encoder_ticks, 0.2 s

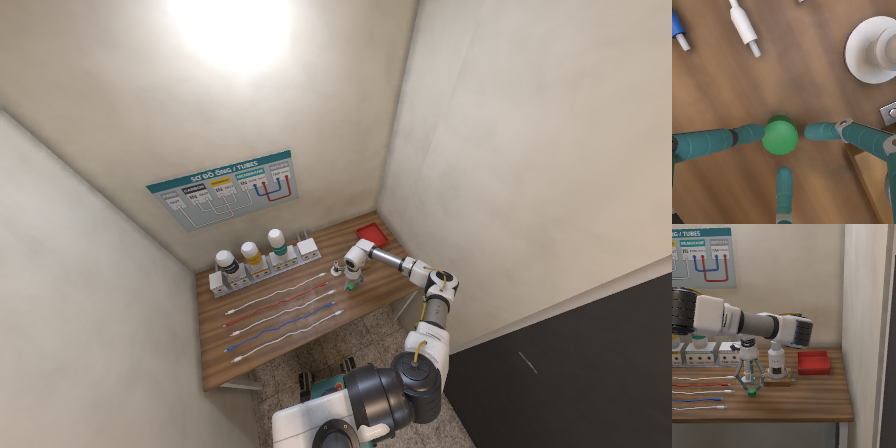R joints 56 49 -77 88 -112 76 -93, 503 -229 43, 1 0 -100, 68 -73 0, 41, tips 0 -27 199, 23 14 199, -23 14 199. Torso joints 513. Base. Camera 49 -29 1211, 59 -16 -79, -26 -97 0
2683,2602,1174,3047,768,2910,984,41,0,-27,199,23,14,199,-23,14,199,513,0,0,2048

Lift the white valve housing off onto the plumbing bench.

2703,2629,1206,3093,761,2940,1161,55,0,-33,199,29,17,199,-29,17,199,513,0,0,2048
